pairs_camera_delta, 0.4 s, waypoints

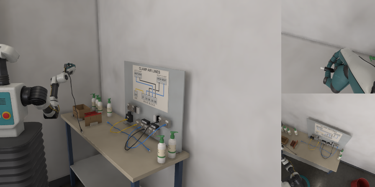R -642 -265 2013, -49 -63 60, 81 -7 59, 0, tips 16 35 106, 19 56 108, 7 45 62, -10 43 56, -22 42 51. Base. Camera 809, 0 -97 -26

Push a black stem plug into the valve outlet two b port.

position x=-24 y=-80 z=+18 rotation rx=+1.1 ry=+1.6 rz=-4.2 grip=-1 thumb thumb_x=+3 thumb_y=+14 thumb_z=-7 index index_x=+3 index_y=-13 index_z=-8 middle middle_x=+0 middle_y=+0 middle_z=+1 ring ring_x=+0 ring_y=-1 ring_z=+0 little little_x=+0 little_y=+0 little_z=+0 | base forward=+0 left=+0 turn_left=+0.0
